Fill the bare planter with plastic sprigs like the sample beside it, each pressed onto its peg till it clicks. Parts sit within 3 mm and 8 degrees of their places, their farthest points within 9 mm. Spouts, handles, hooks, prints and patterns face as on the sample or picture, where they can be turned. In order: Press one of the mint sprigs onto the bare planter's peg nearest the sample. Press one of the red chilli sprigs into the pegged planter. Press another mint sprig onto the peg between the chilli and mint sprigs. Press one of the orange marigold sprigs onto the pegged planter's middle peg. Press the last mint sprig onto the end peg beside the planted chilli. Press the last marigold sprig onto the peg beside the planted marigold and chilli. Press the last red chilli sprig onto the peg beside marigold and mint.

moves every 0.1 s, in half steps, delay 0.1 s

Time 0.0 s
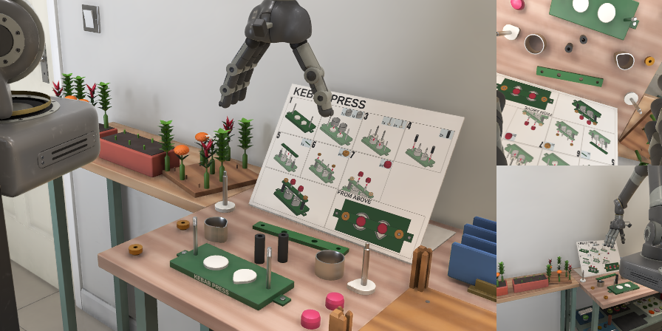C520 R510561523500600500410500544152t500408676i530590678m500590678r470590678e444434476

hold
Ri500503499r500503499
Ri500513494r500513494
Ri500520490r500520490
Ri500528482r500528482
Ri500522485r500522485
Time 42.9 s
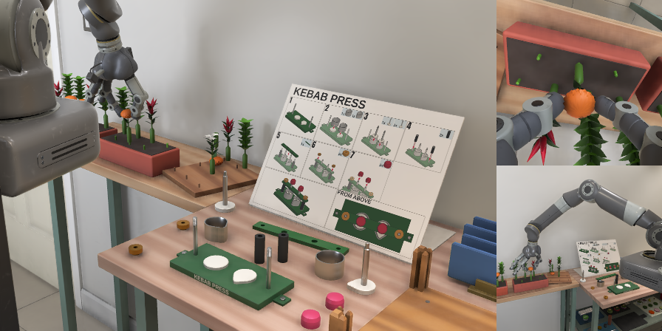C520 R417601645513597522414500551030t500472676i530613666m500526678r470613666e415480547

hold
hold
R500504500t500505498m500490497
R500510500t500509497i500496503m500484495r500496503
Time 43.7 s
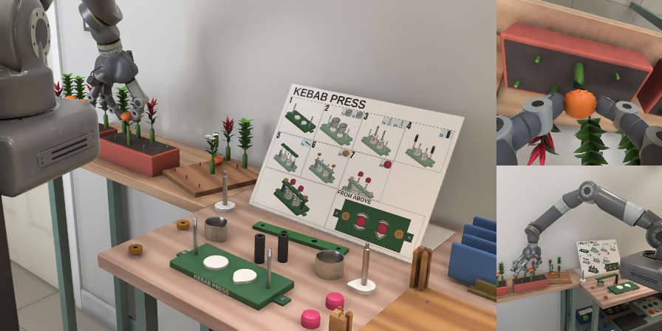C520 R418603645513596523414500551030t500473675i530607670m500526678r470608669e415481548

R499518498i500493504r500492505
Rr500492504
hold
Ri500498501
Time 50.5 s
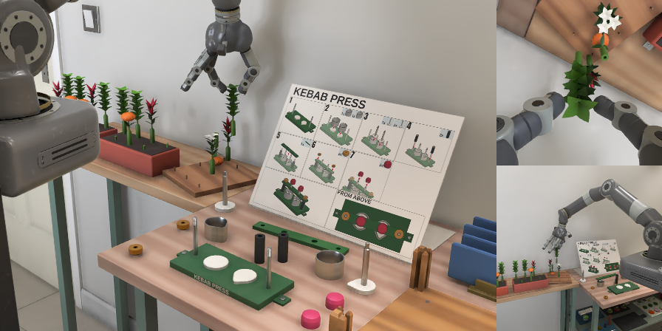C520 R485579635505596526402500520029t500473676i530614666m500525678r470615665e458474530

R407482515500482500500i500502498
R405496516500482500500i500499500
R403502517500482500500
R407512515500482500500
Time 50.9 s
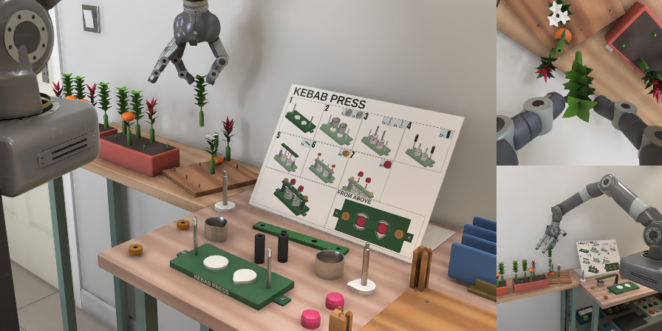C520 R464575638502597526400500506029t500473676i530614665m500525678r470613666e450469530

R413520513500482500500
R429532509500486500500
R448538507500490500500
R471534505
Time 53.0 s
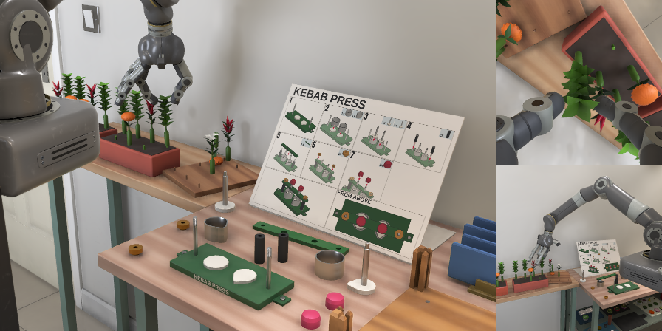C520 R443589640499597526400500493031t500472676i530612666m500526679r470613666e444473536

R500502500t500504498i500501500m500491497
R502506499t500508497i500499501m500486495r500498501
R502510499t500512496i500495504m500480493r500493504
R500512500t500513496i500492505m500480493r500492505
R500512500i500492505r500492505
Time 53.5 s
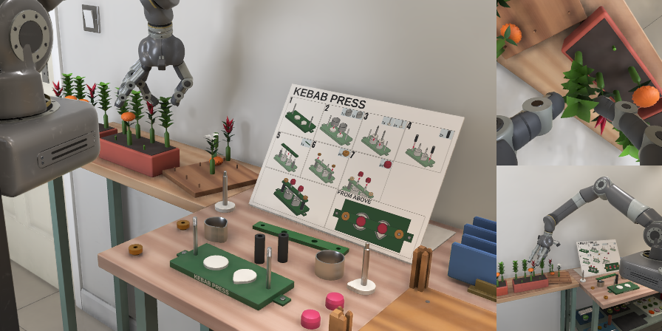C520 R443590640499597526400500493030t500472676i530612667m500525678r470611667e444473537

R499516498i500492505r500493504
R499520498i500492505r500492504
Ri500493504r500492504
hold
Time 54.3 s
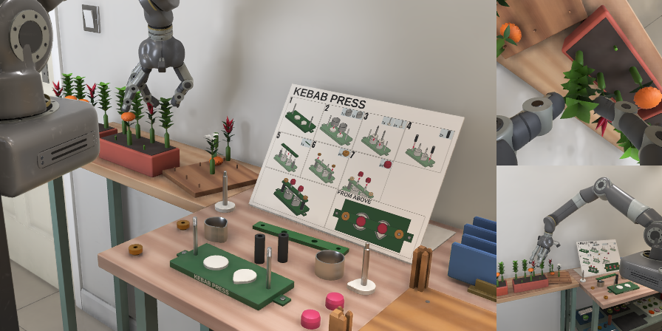C520 R443591640499596527400501493029t500472676i530597676m500525678r470596675e444474537

R499492498
R499492498
R499492498
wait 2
R499496498t500507498m500490497
R499498498t500501500m500499500
Rt500498500m500502500
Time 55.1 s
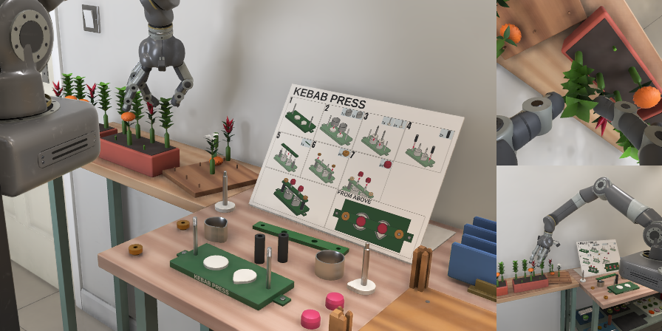C520 R443591640498597526400500493030t500472676i530595676m500525678r470594676e444474537

R499496498t500497500m500503500
R499488498t500496500m500504500
R499476498t500493500i500508496m500508500r500509496
R500460500501504502500t500491499i500517491m500508500r500519490
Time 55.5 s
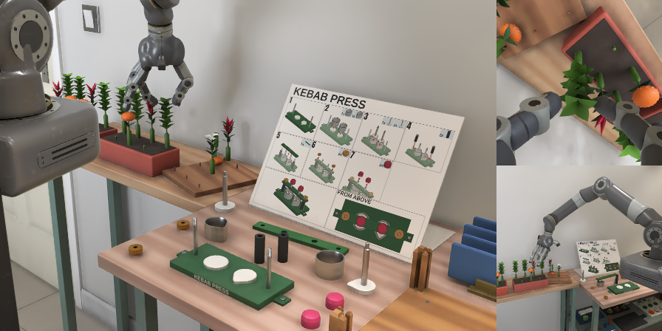C520 R443590640498597526400500493036t500468676i530595676m500528678r470594676e444473536

R500452500502510503500t500494499i500521487r500518490
R499456498506520506500t500497500i500519487r500516490
R501468497508528507500i500511491r500513491
R502482496508532509500t500501500i500509492m500501500r500510492
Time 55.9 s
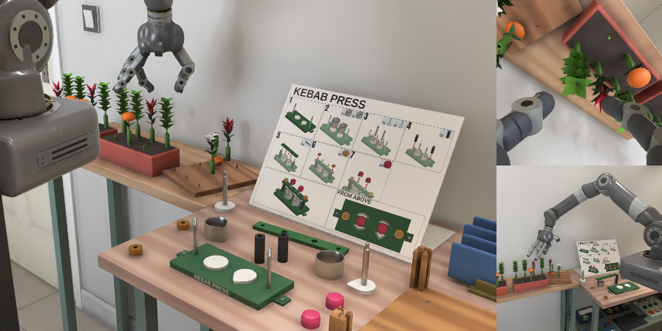C520 R443580640498596528400498502051t500461676i530614666m500535678r470613666e443467533

R504492495508534509500i500505496r500507494
R507496492509534511500i500503497r500504496
R507496489509534511500t500505500i500506494m500495500
R514498485509534511500t500512500m500489500
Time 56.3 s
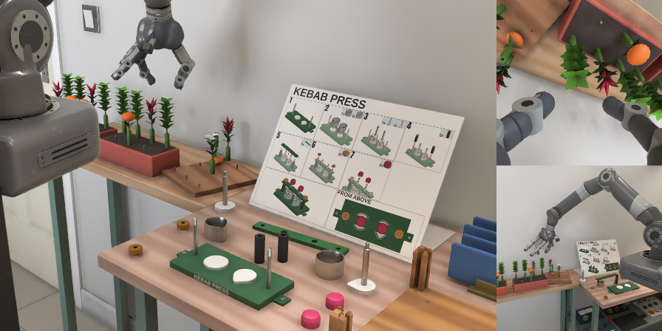C520 R444578639499594535404489527051t500461676i530619662m500536678r470623658e441462529

R513498483510532513500t500504499i500506495m500494499r500500501
R517498481510532513500t500502500i500506494m500497500r500501500
R517498481510532513500t500501500m500498500
R517498481511532515500t500506499i500502498m500492498r500497503
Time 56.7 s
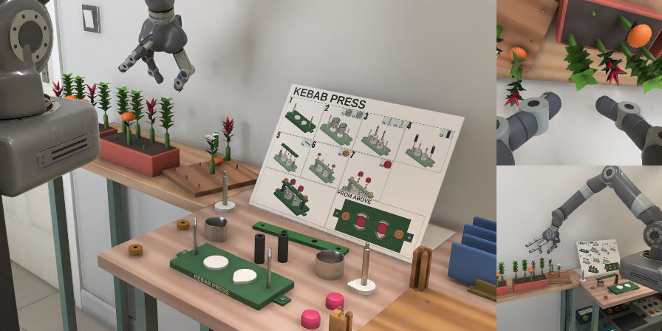C520 R447577635501591542416478550037t500468676i530621660m500528678r470625657e440458525

R520500482511532515500t500503500i500504496m500497500r500499500
R521500484509532516500t500501500i500505496m500499500
R517500486510532517500t500504499i500503497m500494499r500500499
R515502487510532517500t500502500i500505496m500500501r500504497
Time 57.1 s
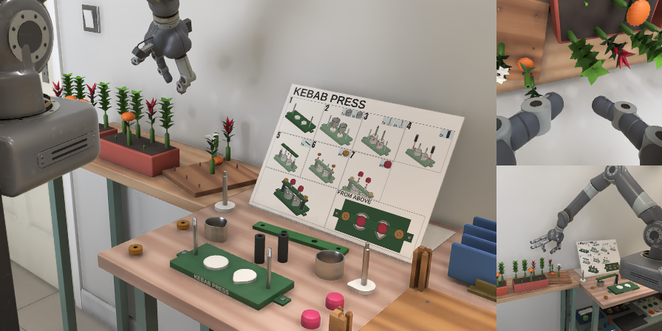C520 R451577631502587548434464567030t500471675i530620661m500525678r470621660e441454521

R515500489509530516500t500503500i500503497m500495499r500504496
R517500493510530517500t500501501i500504496m500503501r500506495
R518504492511530519500i500505496
R519506493511528519500
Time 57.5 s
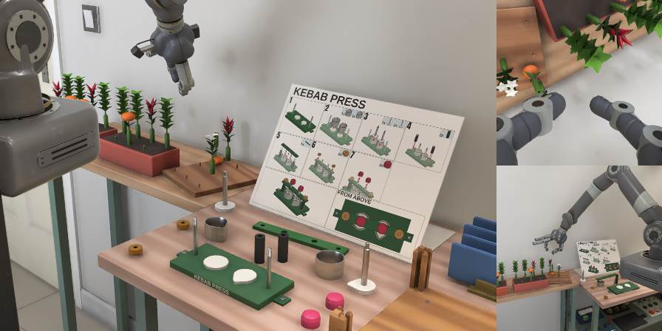C520 R455577629503584555458451577025t500473675i530621660m500522677r470620661e442453519

R519506493511528519500
R519508493511530519500i500501499
R518510494511528519500
R519510496512526521500
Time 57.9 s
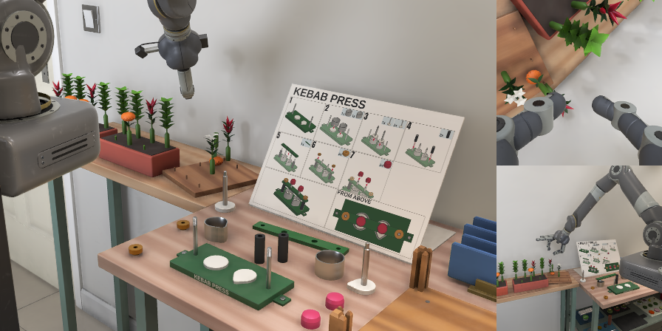C520 R459578628504579561485440579028t500473676i530625656m500524678r470624657e447453517

R521510497510528522500
R521510497510528522500
R515510498513526523500
R517512497511526524500
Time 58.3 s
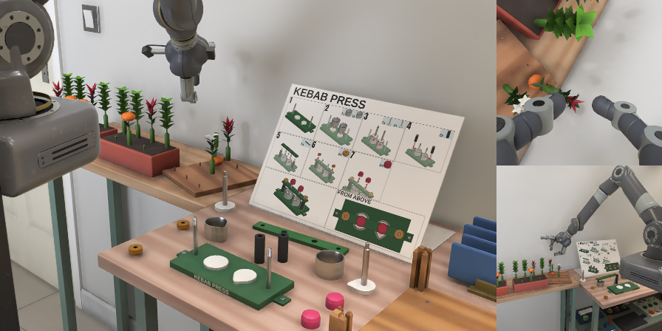C520 R463580627505575566512434574028t500473676i530625657m500524678r470624657e455456514

R518512499511526524500
R514514501511524524500
R513514502512524525500
R513514502512524525500e563544477
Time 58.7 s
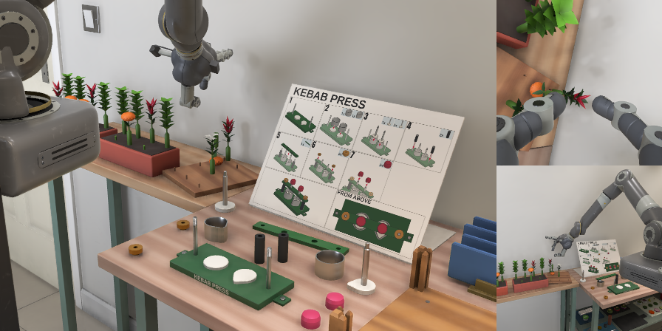C520 R467583627506570571538432563028t500473676i530625657m500524678r470624657e466462511

R511514503512524525500e563548477
R509514504512524525500e559552478
R510516506512522525500e555556480
R511520507513522527500e553560481
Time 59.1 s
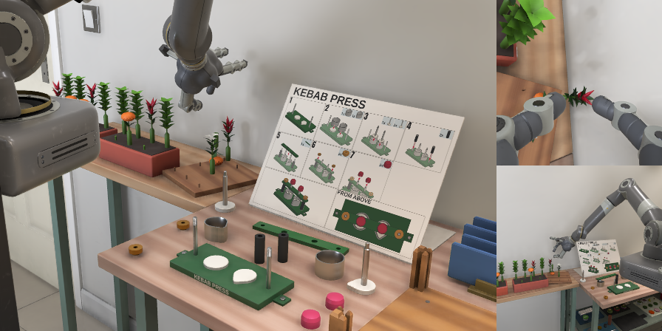C520 R470586628507564576562438547028t500473676i530625657m500524678r470624657e479472507

R511520507513522527500
R511522507513520527500
R510522510513520527500
R510524510514520529500
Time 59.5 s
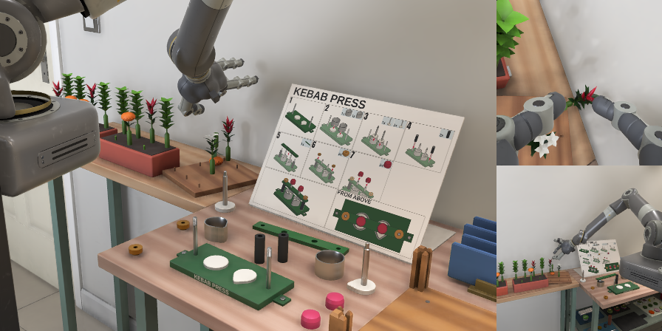C520 R472590630507558581581449530028t500473676i530625657m500524678r470624657e490486503

R510524510514520529500
R509524508514520529500
R507524508514518529500
R505524509514518529500
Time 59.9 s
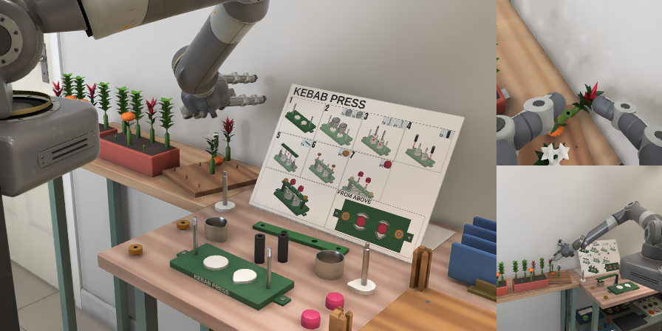C520 R474596632508552585594467511028t500473676i530625657m500524678r470624657e499504497

R505524509513518530500
R504526507513516530500
R503526505513514527500
R501526506509510520500
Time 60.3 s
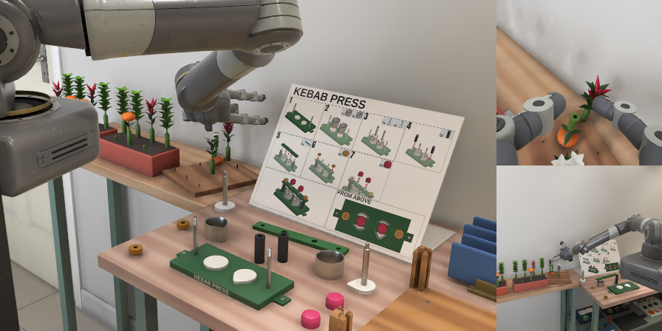C520 R476601634509546589599489496028t500473676i530625657m500524678r470624657e503524492

R500526507507506512500
R500522504503504505500
R499516503
hold
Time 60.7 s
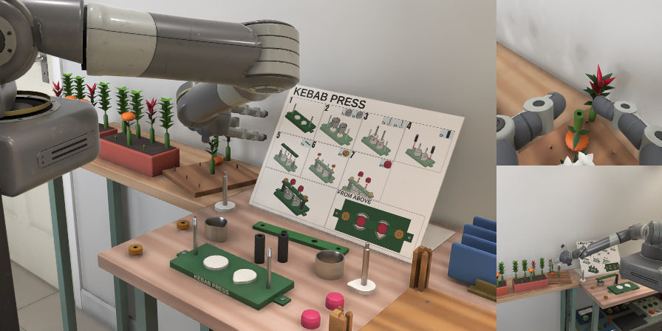C520 R476607636509542590599500490028t500473676i530625657m500524678r470624657e503537489

hold
hold
R503510501
R505520501
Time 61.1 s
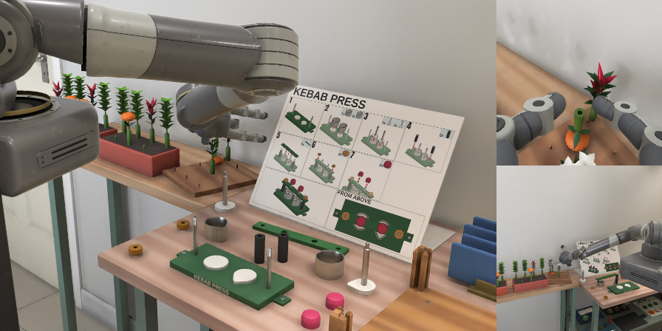C520 R476607636509542590599500489028t500473676i530625657m500524678r470624657e503538490

R503526501
R500528500
R500524500
R500518500t500505500m500496500
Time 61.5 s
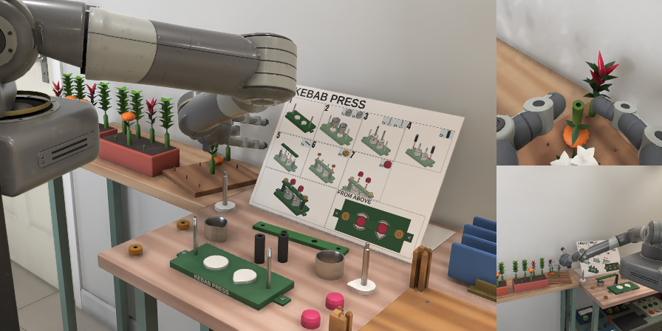C520 R477613636509542590599500490028t500473676i530625657m500524678r470624657e502542490

R500510500m500495500
R500504500t500505500m500495500
Rt500505500m500495500
Rt500505500m500495500
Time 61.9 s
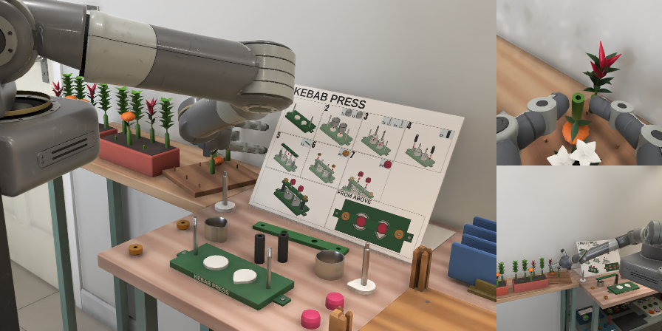C520 R477615636509542590599500490020t500477676i530625657m500520678r470624657e502544490

Rt500505500m500495500
Rt500505500m500495500
Rt500505500m500495500
Rt500502499i500499501m500496498
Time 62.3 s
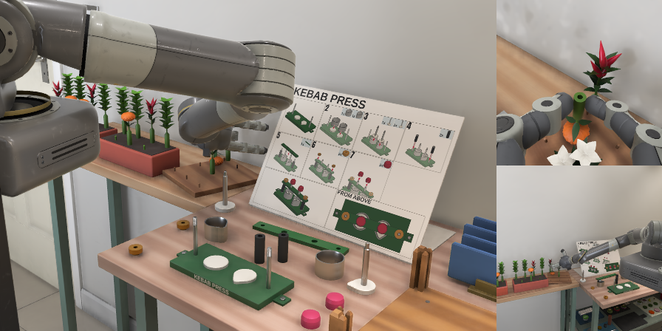C520 R477615636509542590599500490011t500482676i530625657m500516678r470624657e502544490

R500498500t500505498i500495504m500491496r500497503
R500490500t500506497i500493506m500489495r500492507
R500478500i500493506m500490496r500490508
R500462500t500507497i500492506m500489496r500491507e507472496
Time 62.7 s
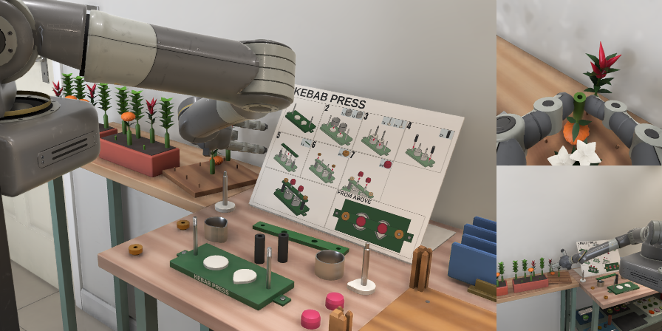C520 R477615636509542590599500490008t500483676i530621660m500514678r470622660e502544490

R500452500499500498500i500492506r500492506
R502450499499498494500i500492506r500492505
R500452500497494490500i500492505r500492505
R497462499493490483500i500492505r500493504
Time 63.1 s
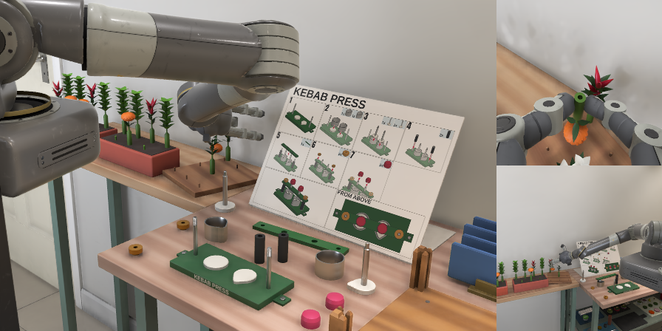C520 R477605636510542590599498490007t500484676i530612667m500514678r470611668e503535490

R497468499490486475500i500493504r500493504
R495470499490484471500i500493504r500493504
R493470495489482469500
R489470493489480469500i500495503r500496502
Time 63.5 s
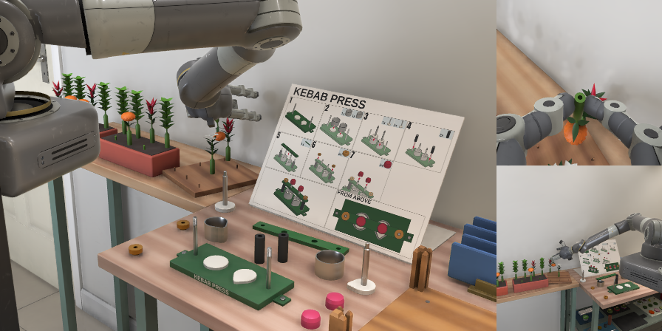C520 R476597636509546588598481500006t500484676i530603672m500514678r470602673e502517494

R488470491490480471500
R486472492488480472500
R485474490488480472500i500499500r500498501
R484476488490480471500
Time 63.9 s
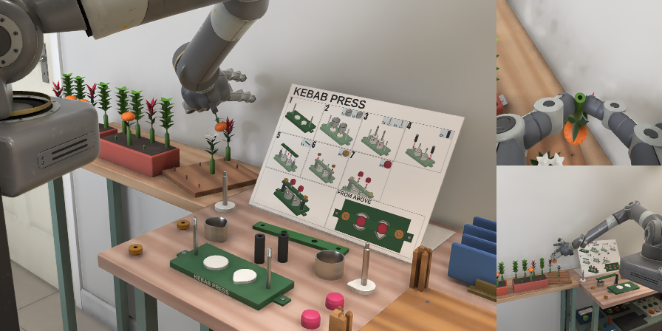C520 R473591634506551586590459517006t500484675i530599675m500513678r470598675e497499499

R486480487490480471500
R486482487488478472500i500498501r500498500
R488484486490478471500
R488490486491478473500
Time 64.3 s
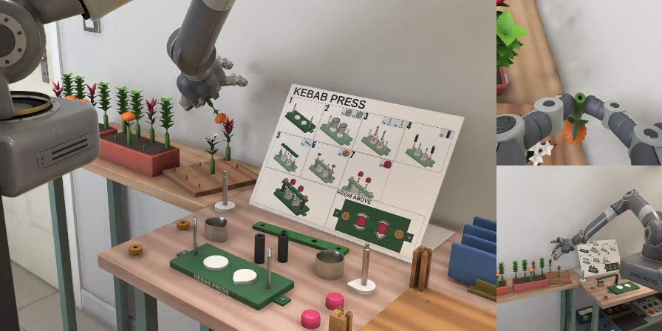C520 R470586631505556583574443535006t500484675i530598675m500513678r470597676e489483502

R489494485489478474500i500498500r500499500
R492496486489476474500
R493498483491476473500
R496500481491476473500
